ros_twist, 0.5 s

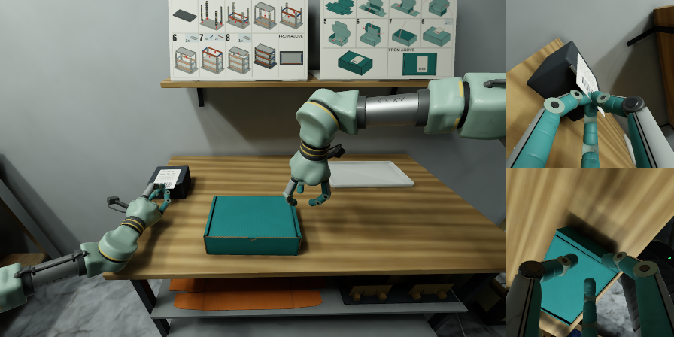R 544 -128 150, 17 0 -98, -98 -1 -17, 36, tips 0 -26 147, 23 13 146, -22 13 146. L 673 301 71, 99 -12 0, 0 0 100, 0, tips 0 9 145, 5 -1 145, -5 -1 146. Base. Head 0 33. Camera 116 1 519, 84 0 -55, 0 -100 0

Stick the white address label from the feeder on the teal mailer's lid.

right_twist: {linear: {x: 0.000, y: 0.000, z: 0.000}, angular: {x: 0.00, y: 0.00, z: 0.00}}
right_gripper: {position: 0.036}
right_thumb: {thumb_x: 0.000, thumb_y: 0.000, thumb_z: 0.000}
right_index: {index_x: 0.000, index_y: 0.000, index_z: 0.000}
right_middle: {middle_x: 0.000, middle_y: 0.000, middle_z: 0.000}
left_twist: {linear: {x: -0.069, y: -0.007, z: 0.062}, angular: {x: 0.01, y: 0.07, z: 0.00}}
left_gripper: {position: 0.030}
left_thumb: {thumb_x: 0.000, thumb_y: 0.000, thumb_z: 0.000}
left_index: {index_x: 0.000, index_y: 0.000, index_z: 0.000}
left_middle: {middle_x: 0.000, middle_y: 0.000, middle_z: 0.000}
cmd_vel: {linear: {x: 0.000, y: 0.000}, angular: {z: 0.000}}
head: {pan: 0.00, tilt: 0.00}
